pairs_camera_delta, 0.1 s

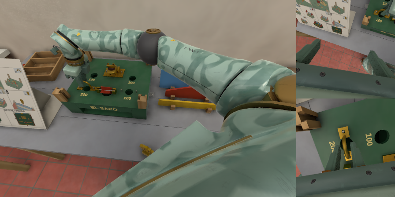R -308 -79 567, -21 55 81, 11 -81 58, 23. L -431 -53 209, -23 22 95, 97 14 21, 110. Base. Head -34 54. Camera 571, 0 -58 -81

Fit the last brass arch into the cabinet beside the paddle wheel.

R: position x=+1 y=-6 z=-7 | L: position x=+0 y=+0 z=+0 | base forward=+0 left=+0 turn_left=+0.0 | head pan=+0.1 tilt=+0.0
